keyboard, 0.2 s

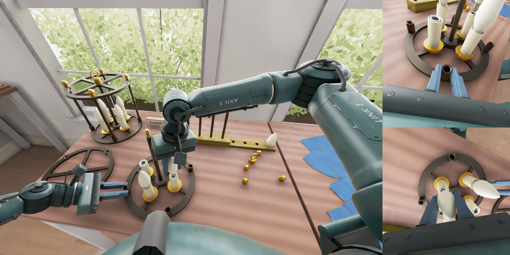R -59 376 248, -13 99 -8, -89 -15 -43, 33. L -233 481 227, 80 50 33, 38 0 -93, 20. Base. Camera 513, 0 66 75, 100 0 0

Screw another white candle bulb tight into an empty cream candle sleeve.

R> f8 x6 L> x5
